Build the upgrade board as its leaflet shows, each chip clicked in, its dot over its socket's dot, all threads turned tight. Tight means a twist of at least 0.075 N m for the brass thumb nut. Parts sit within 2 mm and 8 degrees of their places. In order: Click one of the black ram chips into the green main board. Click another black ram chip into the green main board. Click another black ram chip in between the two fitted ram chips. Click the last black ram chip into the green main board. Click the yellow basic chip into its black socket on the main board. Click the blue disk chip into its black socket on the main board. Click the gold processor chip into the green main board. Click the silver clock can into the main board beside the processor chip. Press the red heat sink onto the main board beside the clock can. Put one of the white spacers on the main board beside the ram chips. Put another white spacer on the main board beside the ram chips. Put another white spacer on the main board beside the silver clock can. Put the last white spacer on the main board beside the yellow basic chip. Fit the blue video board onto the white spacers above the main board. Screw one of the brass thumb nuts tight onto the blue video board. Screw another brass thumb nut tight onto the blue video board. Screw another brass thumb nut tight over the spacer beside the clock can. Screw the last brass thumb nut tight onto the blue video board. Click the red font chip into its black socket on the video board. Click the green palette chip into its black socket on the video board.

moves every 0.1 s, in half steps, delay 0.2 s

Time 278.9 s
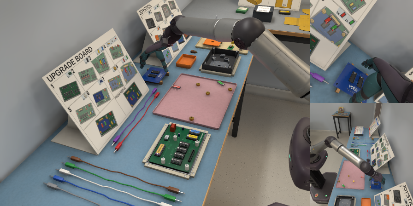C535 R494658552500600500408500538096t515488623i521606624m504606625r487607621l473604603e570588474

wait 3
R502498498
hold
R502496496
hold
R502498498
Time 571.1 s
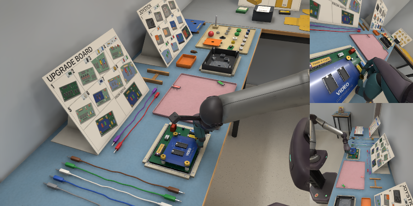C535 R530664436500600501488499599011t518529607i518563608m507545562r490543556l478542551e607567381

R500500502498360500500r500498506l501498505
R500500498500378500500m500500506l501499503
R502500498500412502500i500500499m499500506l501498504
R502498498500440502500r500500502l500499504
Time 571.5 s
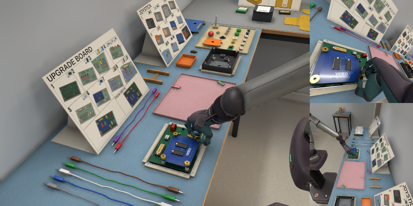C535 R530664437501600500422501562011t518528606i517565608m507544569r490540561l478540555e615554400

R502498498498456502500m500500504r500500502
R500498500498462502500m500500502r500500502
R500500502498464500500r500500502l501500502
R500498502500464500500r500500502e502490562
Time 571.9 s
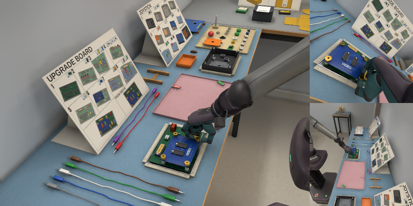C535 R530664436501600500408500539011t518528606i517565608m506544574r490540564l478539558e616550413

R500498502500464500500r500500502
R502498502500466500500
R502498502498470502500
R502498502498472502500
